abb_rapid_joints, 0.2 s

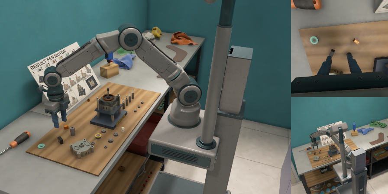R joints -30 40 5 81 -3 60 37, 552 322 97, -2 0 -100, -3 -100 0, 44. Torso joints 452. Base. Camera -165 1176 827, 30 -82 -49, -93 -36 2
MoveAbsJ [-29.8,39.9,5.1,81.4,-3.4,59.7,37.0], vmax, fine, tool0;
g_MoveTo 43.7;
Set_torso [452.3];
Set_base [0.0,0.0,0.0];

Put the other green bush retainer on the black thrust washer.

MoveAbsJ [-32.5,48.8,4.9,69.6,-3.8,62.2,39.1], vmax, fine, tool0;
